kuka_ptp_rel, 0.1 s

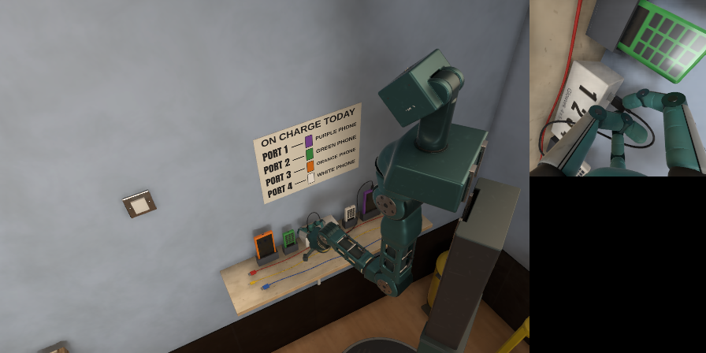R joints 15 -9 105 -7 -71 17, 469 -158 78, 78 -47 -41, 35 -23 91, 26, tips 0 29 105, 14 8 137, -16 9 137. Torso joints 817. Base. Camera -116 713 1285, 51 -57 -65, -81 -58 -12

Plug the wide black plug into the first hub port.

PTP_REL {A1 0.01, A2 0.02, A3 -0.30, A4 -0.01, A5 0.28, A6 0.03}
GRIP(11.3)
